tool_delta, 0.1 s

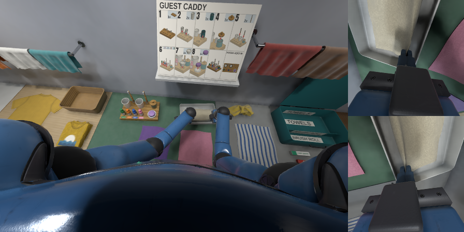R 313 856 429, 0 96 27, -1 -27 96, 4. L 102 856 426, -1 96 28, 0 28 -96, 4. Base. Camera 901, 0 88 47, 100 0 0

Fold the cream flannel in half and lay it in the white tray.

R500500498502500500496 L500500498497500500497 B500500500
